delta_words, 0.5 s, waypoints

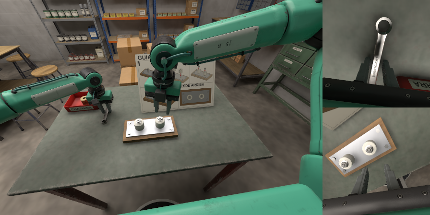R 5 326 318, -1 100 0, 97 1 -23, 33. L -304 480 460, 0 100 1, -99 0 -12, 26. Base. Camera 492, 0 70 71, 100 0 0

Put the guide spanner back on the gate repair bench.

R right 33 up 21 near 17 open 17 L up 39 tipaway 0 open 25 B500500500
